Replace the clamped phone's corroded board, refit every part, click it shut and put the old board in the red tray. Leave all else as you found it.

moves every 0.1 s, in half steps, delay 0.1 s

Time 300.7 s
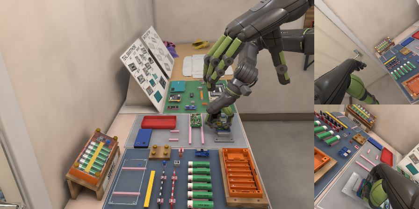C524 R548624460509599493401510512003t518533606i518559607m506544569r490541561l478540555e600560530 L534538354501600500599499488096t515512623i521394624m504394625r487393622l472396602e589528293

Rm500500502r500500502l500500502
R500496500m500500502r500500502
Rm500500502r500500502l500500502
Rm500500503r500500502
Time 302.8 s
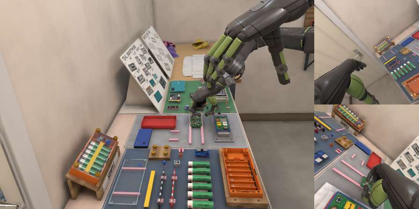C524 R535618474499600499401499512005t518533607i518562610m506543575r490540566l479539559e604557533 L534538354500600500599500488096t515512623i521394624m504394625r487393622l472396602e589528293

Rt500463516i504537513m498540547
Rt499467509i505532504m501561537
Rt498478500i506518499m502545519
Rt498489498i503508499m502528502
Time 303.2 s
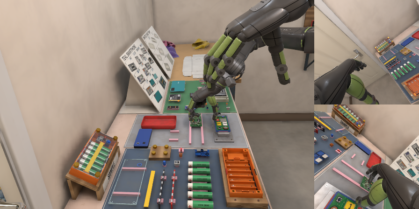C524 R535618474499600499401499512086t517495625i521601625m505590625r490540566l479539559e604557533 L534538354500600500599500488096t515512623i521394624m504394625r487393622l472396602e589528293

hold
hold
Rm500502500
hold
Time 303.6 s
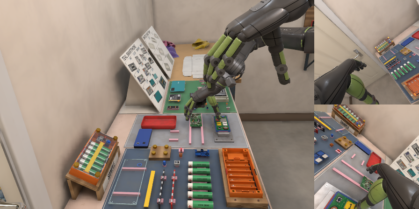C524 R535618474499600499401499512096t516487623i523606624m506606625r490540566l479539559e604557533 L534538354500600500599500488096t515512623i521394624m504394625r487393622l472396602e589528293

hold
R478498495t499512501i500490501m500493500
R453498489t499517501i500485501m500488500
R428498483i500486501m500488500
R412498480t500511500i500489500m500488500e441496456
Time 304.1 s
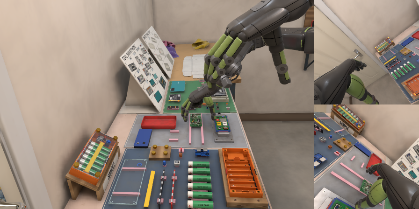C524 R528618472500600499401500512080t515501624i523594625m506598625r490540566l479539559e598557529 L534538354500600500599500488096t515512623i521394624m504394625r487393622l472396602e589528293

R404496480i500495500m500490500e437492448
R404496480i500496500m500495500
R406498478t500503500i501500500m501500500
R406496478t500505500i500498500m500499500r500500499l500500499
